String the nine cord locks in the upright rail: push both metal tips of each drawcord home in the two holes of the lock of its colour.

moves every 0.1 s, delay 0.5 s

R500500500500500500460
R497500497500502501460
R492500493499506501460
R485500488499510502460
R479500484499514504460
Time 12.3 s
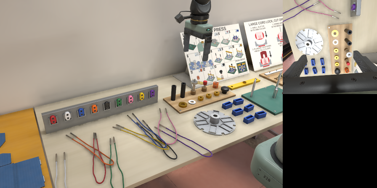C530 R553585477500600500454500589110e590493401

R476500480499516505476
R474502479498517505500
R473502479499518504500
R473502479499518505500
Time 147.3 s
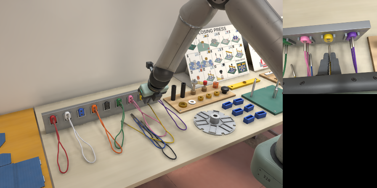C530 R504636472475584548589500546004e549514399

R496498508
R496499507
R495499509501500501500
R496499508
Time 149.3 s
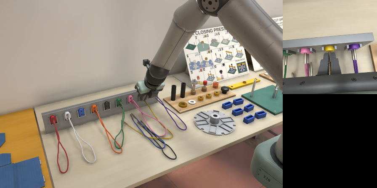C530 R501636478475584548589500546004e545517399

R500500499
hold
R500499500
R500492499
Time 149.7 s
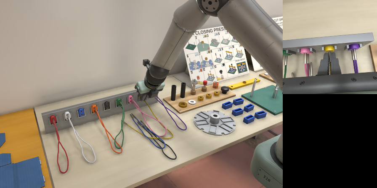C530 R501636478475584548589500546014e545518399

R499484496
R495477488499500499500e488498460
R490474478e484501448
R482483466498500499500e485505448
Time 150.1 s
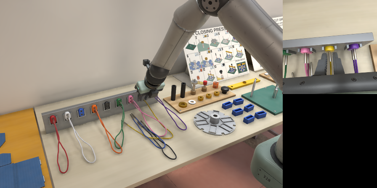C530 R501636478475584548589500546013e545517398

R478496461498501499500e486510455
R479507465498501498500
R484511473
R491511484
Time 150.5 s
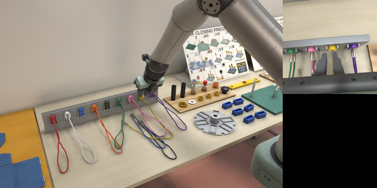C530 R499626472475585547588500547013e541516383

R495507491
hold
hold
R500500500
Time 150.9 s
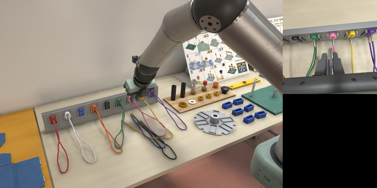C530 R490627457477586545589500546013e536521368

hold
R500502500
R499508501
R499516503500500499500
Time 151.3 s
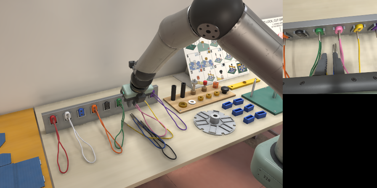C530 R489629455477586545589500546013e535522366

R498525505502499495500
R498530508505497490500
R502528512508496485500
R509520518510496483500
R511511515508498487500
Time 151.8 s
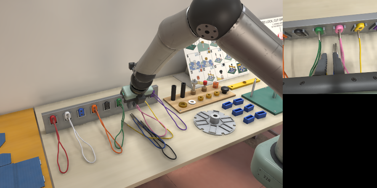C530 R489634456478587545589498546013e534524368

R510504511504499494500
R506504506
R502507503
R500506500
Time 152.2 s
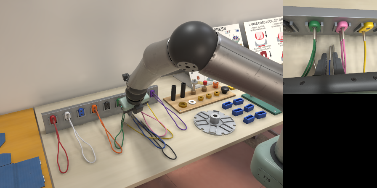C530 R490644461493584553584476549013e523543361

R500503500
R498504499498500502500
R497504498496500506500
R496505497494500509500
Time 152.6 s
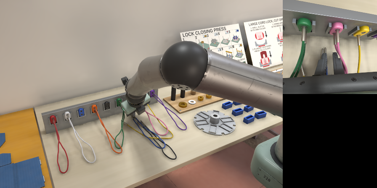C530 R492647464497583556582470549013e521547361

R496505496493500511500
R498505496493500510500
R501505497494500509500
R500502498495500508500
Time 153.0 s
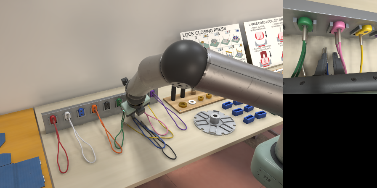C530 R491647463491584553584477550013e522544364

R501501497496500506500
R502500498497500503500
R502500500498500502500
R501501500
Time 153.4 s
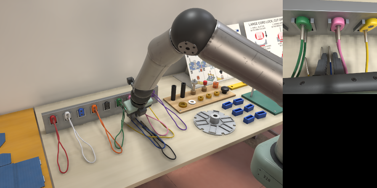C530 R491649462479586546586494551013e530530381

R501501501
R500501500
hold
hold
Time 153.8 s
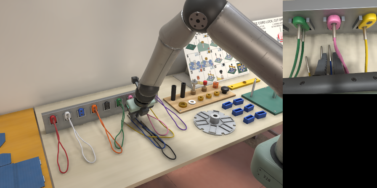C530 R491649462474586543586500551013e537525393

R500501500499500500487
hold
R500501500500500500500
hold
hold
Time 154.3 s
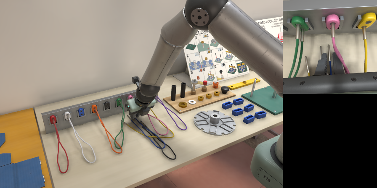C530 R491649462474586543586500551013e537524394

R499496499
R498491497
R494486493500502500500
R491482489500504500500e485506452
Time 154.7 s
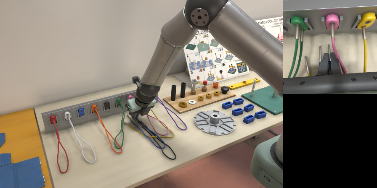C530 R492649462475587543586500551004e537524394

R492475489500504500500e489504449
R496468492501503500500
R498465494
R495464493
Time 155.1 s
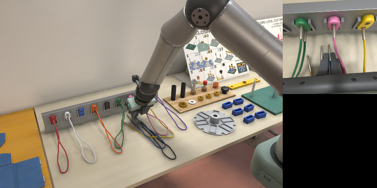C530 R490644460475587543587501549004e536524388

R485467487
R474472481
R466483476
R462494474
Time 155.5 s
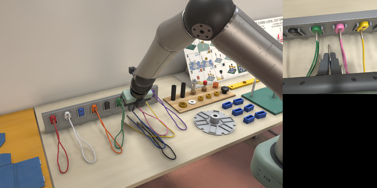C530 R488632456476586544589500546004e534523369

R459501474
R459504475e486528482
R459507477e486530486
R459511479e486531493
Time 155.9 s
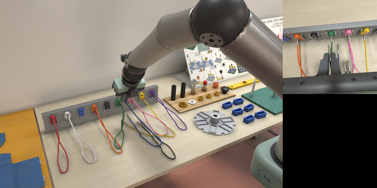C530 R476620447477587544589500546004e534525356

R462520486e485532501
R468528495e484533508
R478528506e486528514
R487523513e490520517
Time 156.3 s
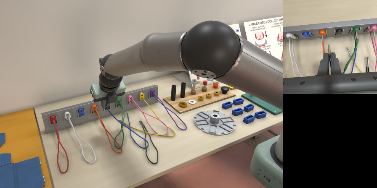C530 R458622436477587545589500546004e528538347

R493514514e493512516
R495507511e495508512
R496502507
R498500504
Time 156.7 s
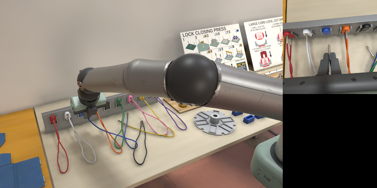C530 R445633436477586545589499546004e521552349

hold
hold
R500500500
hold
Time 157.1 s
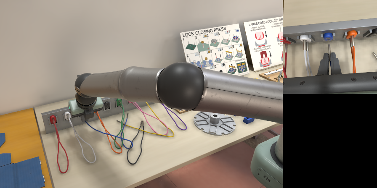C530 R443636440477586545589500546004e519556355

hold
hold
hold
hold
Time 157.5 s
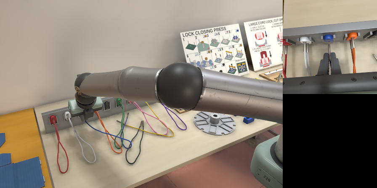C530 R443636440477586545589500546004e519556355

R498500504
R496500508
R495500509
R495500507
